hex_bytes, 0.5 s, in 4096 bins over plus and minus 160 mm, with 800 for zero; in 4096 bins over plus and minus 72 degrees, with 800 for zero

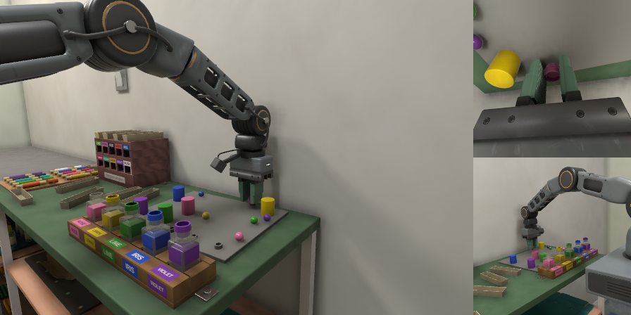R 34 213 643, 0 100 0, -78 0 63, 21. Base. Camera 250, 0 18 98, 100 1 0

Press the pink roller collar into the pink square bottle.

C19A73615800800800FF1800800800
